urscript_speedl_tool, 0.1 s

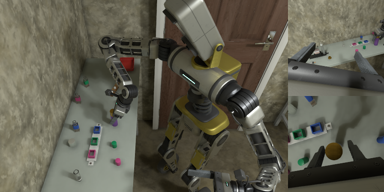R -162 905 761, -45 89 5, 10 0 99, 64. L 148 721 318, -98 7 18, 19 38 90, 110. Base. Camera 969, 0 71 71, 100 1 0

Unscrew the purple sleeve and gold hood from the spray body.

speedl(in_tool([-0.004, 0.002, 0.004, 0.00, 0.00, 0.00]), a=5) # right
rq_move(107) # right
speedl(in_tool([0.000, 0.000, 0.000, 0.00, 0.00, 0.00]), a=5) # left
rq_move(0) # left
set_base([0.000, 0.000, 0.00])
